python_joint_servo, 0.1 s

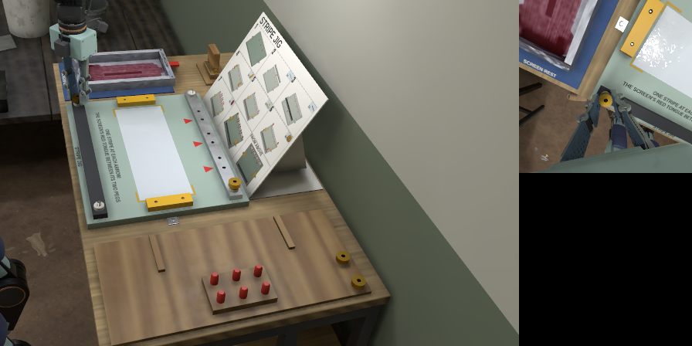R joints -31 44 25 111 -32 33 -147, 319 355 63, 0 0 -100, 69 -72 0, 26. Torso joints 428. Base. Camera 241 -1023 943, 32 71 -63, 94 -32 12
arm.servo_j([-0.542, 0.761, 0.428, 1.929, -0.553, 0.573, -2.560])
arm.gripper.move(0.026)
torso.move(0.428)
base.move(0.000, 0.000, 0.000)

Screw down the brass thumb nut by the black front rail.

arm.servo_j([-0.565, 0.754, 0.403, 1.932, -0.522, 0.564, -2.468])
arm.gripper.move(0.000)
